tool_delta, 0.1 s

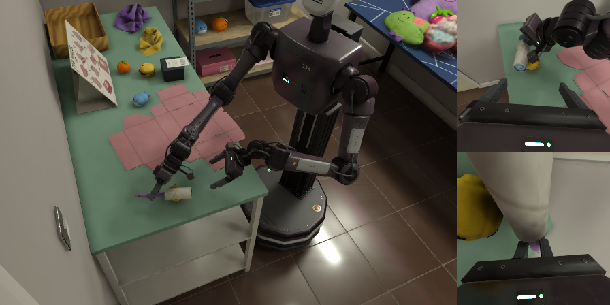R -245 1170 803, -50 61 -61, -2 -71 -70, 21. L -13 1097 864, -77 64 -4, -6 0 100, 110. Base. Camera 2015, 3 75 66, 100 -4 0

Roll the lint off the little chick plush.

R502491503500499500480 L500501500500500500500 B500500500
